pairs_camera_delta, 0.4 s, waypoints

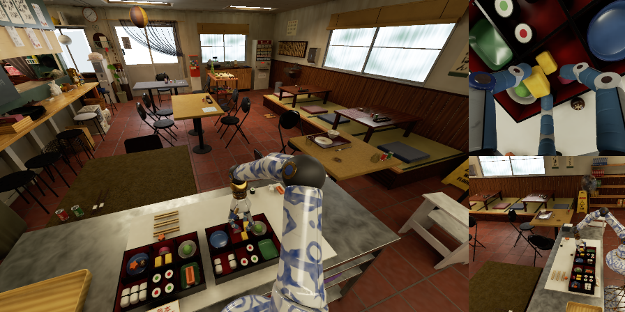R 38 306 794, 10 94 33, -65 -19 73, 43, tips 0 -30 146, 24 14 145, -27 16 146. Base. Camera 1598, 0 -84 -55

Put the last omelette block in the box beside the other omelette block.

position x=-45 y=+14 z=-19 rotation rx=-4.8 ry=-10.9 rz=-4.6 grip=-15 thumb thumb_x=+0 thumb_y=+3 thumb_z=-1 index index_x=+0 index_y=+0 index_z=+0 middle middle_x=+3 middle_y=-4 middle_z=-1 | base forward=+0 left=+0 turn_left=+0.0
